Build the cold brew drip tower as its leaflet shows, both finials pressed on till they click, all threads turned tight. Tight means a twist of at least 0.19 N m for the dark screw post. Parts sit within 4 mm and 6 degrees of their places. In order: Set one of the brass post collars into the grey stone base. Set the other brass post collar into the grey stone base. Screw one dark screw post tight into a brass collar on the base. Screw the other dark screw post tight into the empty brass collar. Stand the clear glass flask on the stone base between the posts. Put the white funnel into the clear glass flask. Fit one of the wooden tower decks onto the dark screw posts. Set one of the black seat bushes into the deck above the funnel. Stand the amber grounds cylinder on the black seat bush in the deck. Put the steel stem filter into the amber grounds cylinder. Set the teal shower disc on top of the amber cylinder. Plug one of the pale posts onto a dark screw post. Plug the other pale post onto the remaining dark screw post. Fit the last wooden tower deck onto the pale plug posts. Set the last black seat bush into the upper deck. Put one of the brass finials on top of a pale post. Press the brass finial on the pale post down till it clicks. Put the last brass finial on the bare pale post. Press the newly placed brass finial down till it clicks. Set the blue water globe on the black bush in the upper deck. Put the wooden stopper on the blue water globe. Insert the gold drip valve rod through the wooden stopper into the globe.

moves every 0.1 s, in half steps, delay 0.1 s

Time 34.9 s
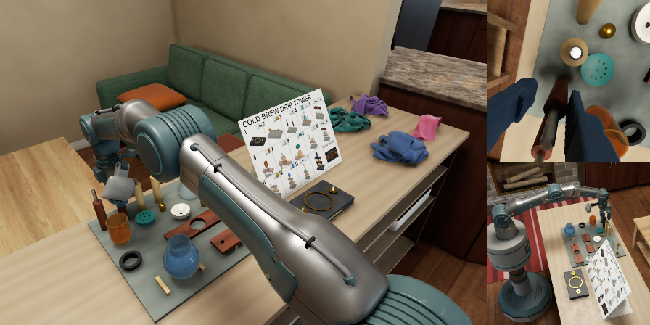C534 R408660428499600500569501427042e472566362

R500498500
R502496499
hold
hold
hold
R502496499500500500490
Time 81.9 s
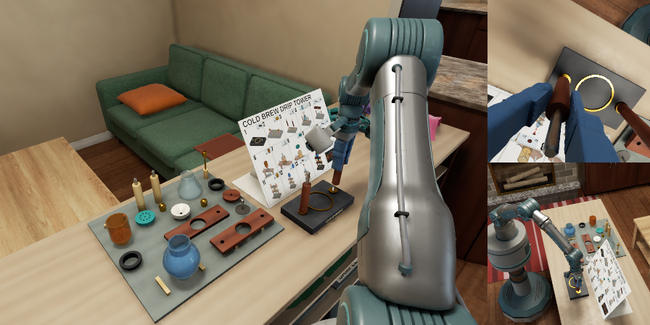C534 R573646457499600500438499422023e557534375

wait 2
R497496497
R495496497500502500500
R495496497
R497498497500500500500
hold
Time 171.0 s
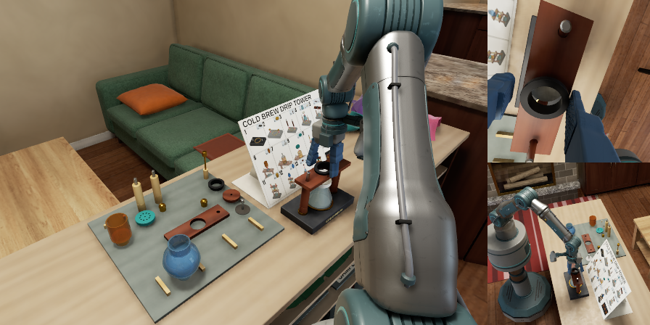C534 R564641441511599491566486426068e549523368

hold
hold
R501494497
R501488497501500502500
R499468496
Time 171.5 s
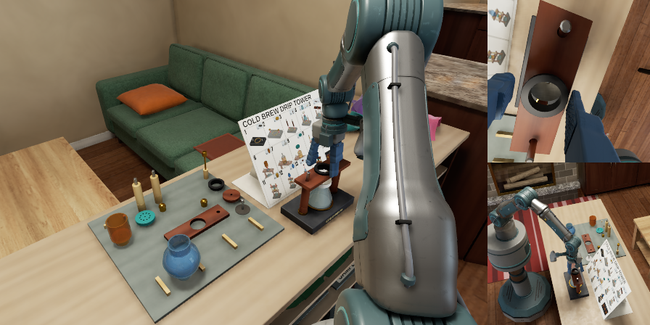C534 R564640441511599491566486426068e549523368

R492448494
R471430488
R443430480500502500506
R409456470503502501500
R384490463503504501500
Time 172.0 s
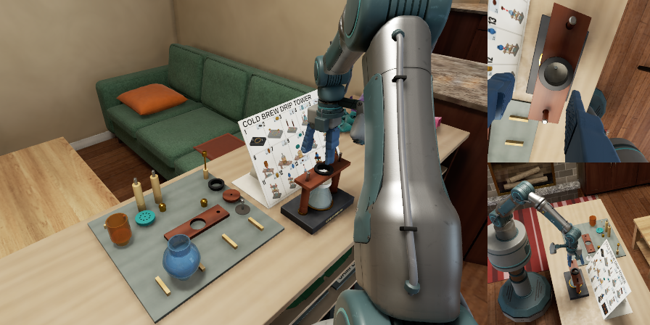C534 R557627439510599491565487426073e546516362

R370512461501506504500
R368518460501506504500
R370520459501508504500
R369520457504508505500
R370518459504508505500
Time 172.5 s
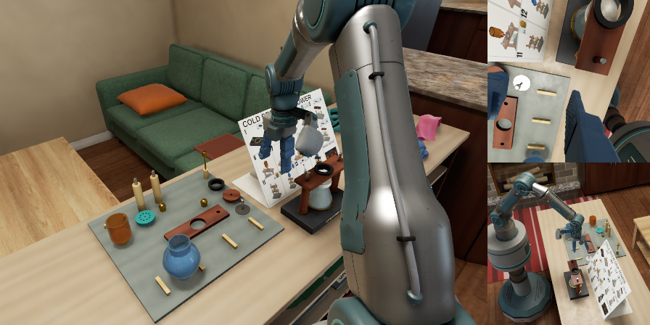C534 R524630430508599493561490422074e532512356

R370518459504508505500
R368520460504508505500
R368520460504508505500
R368520460504508505500
R368520462502508506500
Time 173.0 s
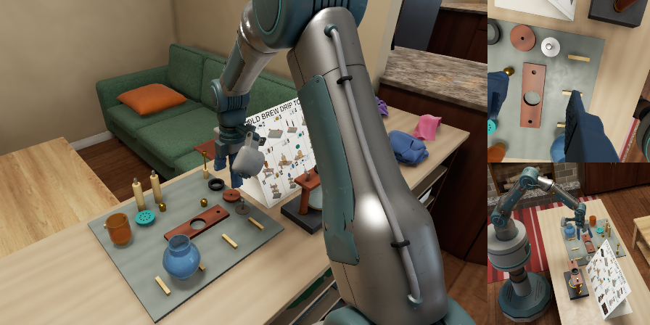C534 R493635421505600496557494418074e517512353

R368520462502508506500
R370518461504506505500
R370520459504506505500
R368520462503506503500
R368520462503506503500
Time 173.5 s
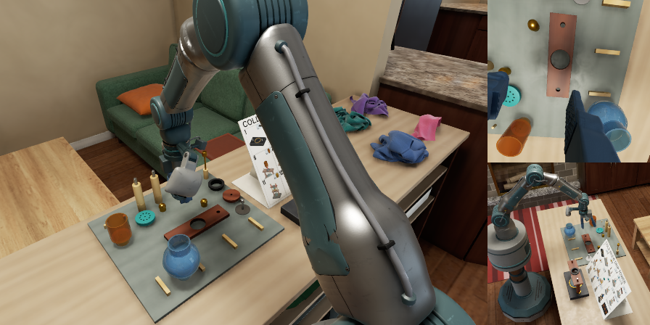C534 R456641411502600499551498414074e501517350

R371520463501504504500
R375518462501502504500
R382518464
R398516469
R424518478
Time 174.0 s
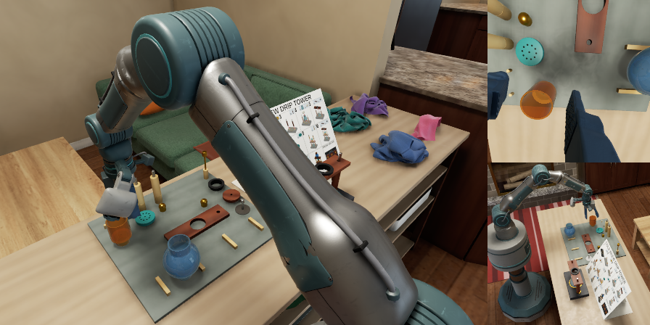C534 R424647402501600500548499412074e483528347

R458524488
R486528496
R501518502
R503506501
hold
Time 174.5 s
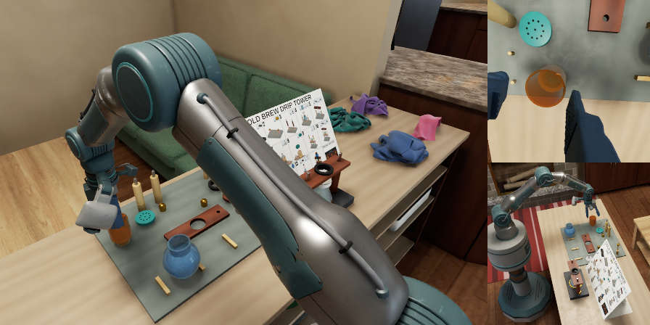C534 R416653400501600500548500412074e476535347

hold
hold
hold
R507496502
hold
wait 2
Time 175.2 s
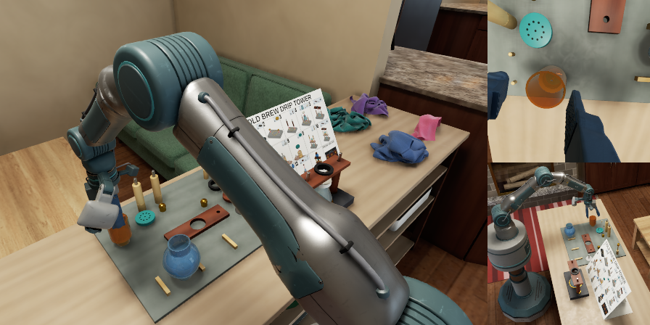C534 R416653400500600500548500413074e476535347

R500508500
R498522501
R498532501
R500534500
R502530499
R504522499501500502480
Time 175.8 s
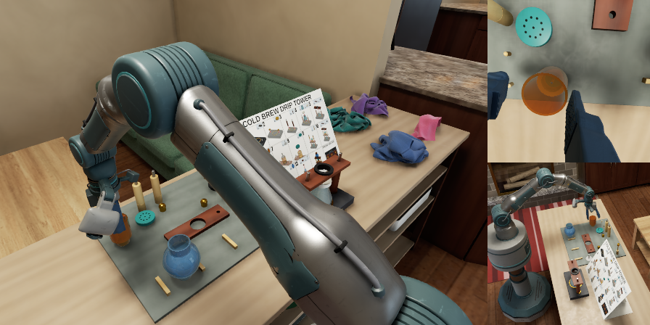C534 R415659401501600500548500413074e474539349

R503512501
R501502504
hold
hold
hold
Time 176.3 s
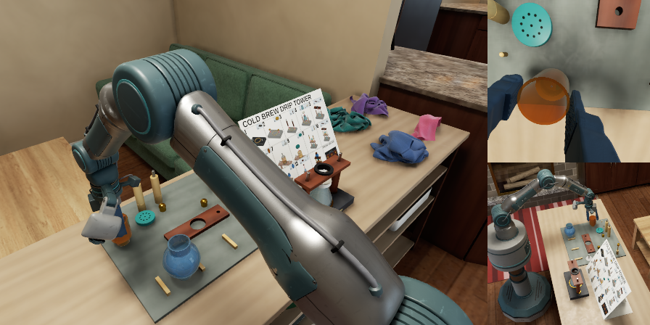C534 R415662401500600500548500413059e474541350

R513482502500500500490
R530468507
R562454516
R593454523
R615452531
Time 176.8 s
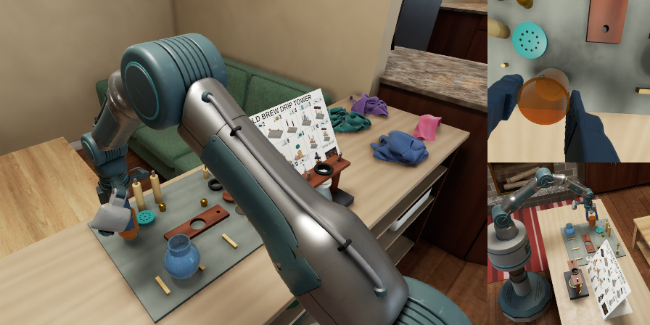C534 R423656403500600500549500413059e478536350

R623454531
R625454532
R625452532
R625452532
R623452533
